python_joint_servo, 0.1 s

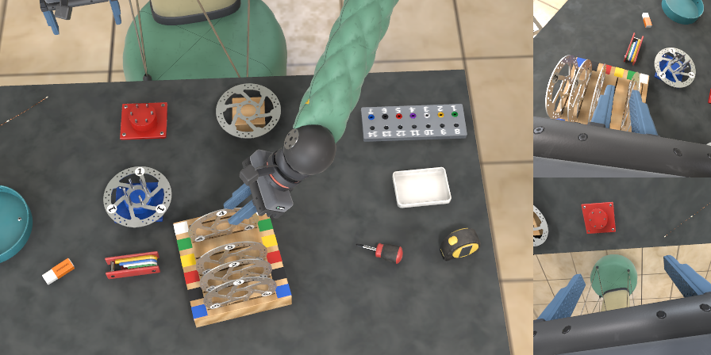R joints 104 58 -88 126 -76 97 -111, 598 -233 1083, 0 0 -100, 0 -100 0, 110. L joints 108 17 -127 64 -16 49 107, 1013 -18 991, 7 -68 -73, -100 -9 -1, 22. Torso joints 597. Camera 1709 -45 2391, -47 6 -88, 18 98 -3
right.servo_j([1.822, 1.010, -1.530, 2.204, -1.321, 1.693, -1.929])
right.gripper.move(0.110)
left.servo_j([1.893, 0.303, -2.222, 1.109, -0.273, 0.848, 1.871])
left.gripper.move(0.022)
torso.move(0.597)

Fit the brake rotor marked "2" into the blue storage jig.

right.servo_j([1.822, 1.011, -1.530, 2.205, -1.320, 1.693, -1.929])
left.servo_j([1.839, 0.288, -2.217, 0.971, -0.286, 0.947, 1.810])
